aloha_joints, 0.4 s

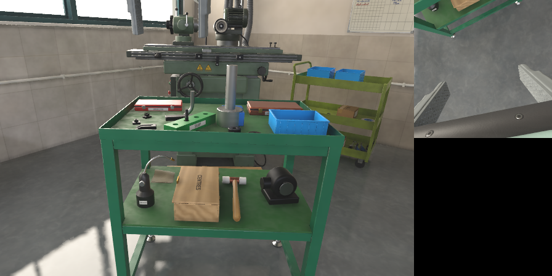R joints -126 34 36 8 -19 -39 -147, 363 543 322, 12 4 -99, 17 -99 -2, 110. Torso joints 287. Base. Camera -85 273 316, 86 37 -35, 40 -91 2
[-2.192, 0.598, 0.630, 0.138, -0.328, -0.687, -2.557, 1.00, 0.287, 0.000, 0.000, 0.000]

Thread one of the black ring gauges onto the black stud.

[-2.191, 0.599, 0.629, 0.138, -0.328, -0.687, -2.557, 1.00, 0.287, 0.110, -0.016, 0.180]
